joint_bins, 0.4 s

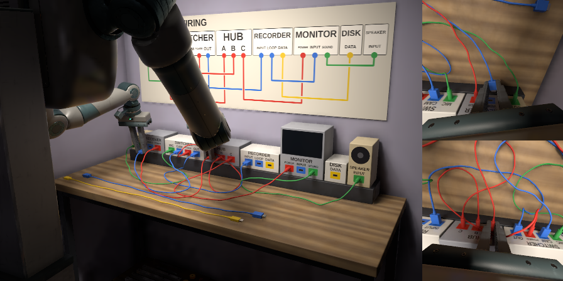R joints 39 1 -36 74 15 -93 40, 710 -45 85, 26 0 -97, 10 99 3, 11. L joints 35 18 -23 79 23 -93 25, 710 276 75, 23 1 -97, -13 99 -2, 20. Torso joints 924. Base. Camera -599 -724 515, 86 44 -24, 45 -89 -3

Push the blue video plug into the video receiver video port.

128 128 128 128 128 128 128 0 136 131 122 121 139 132 97 0 128 128 128 128
